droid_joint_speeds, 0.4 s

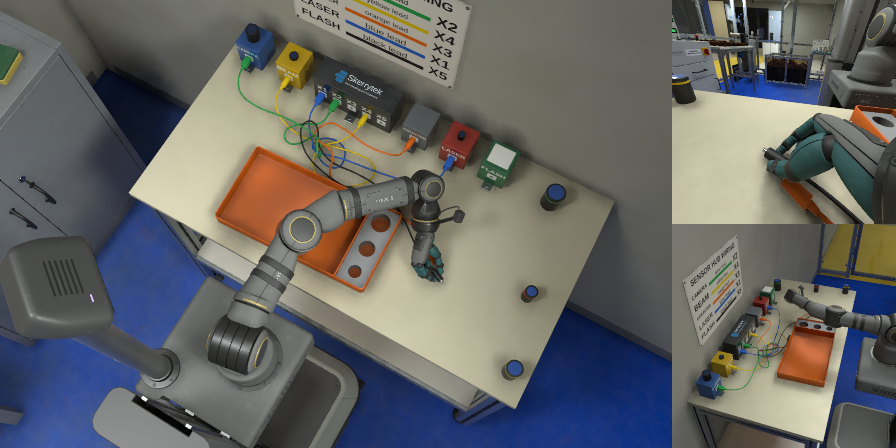R joints -10 86 -72 54 26 98 166, 441 -272 11, -14 -63 -76, -98 21 0, 4, tips 14 27 105, 13 51 105, 5 37 62. Torso joints 531. Base. Camera -41 -344 1619, 28 20 -94, 50 -87 -3

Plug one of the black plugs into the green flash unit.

[-0.01, -0.05, -0.02, 0.02, -0.03, 0.03, -0.04, 1.00, 0.005, 0.027, -0.014, 0.006, -0.024, -0.015, 0.000, 0.000, -0.009, 0.000, 0.000, 0.000, 0.000]
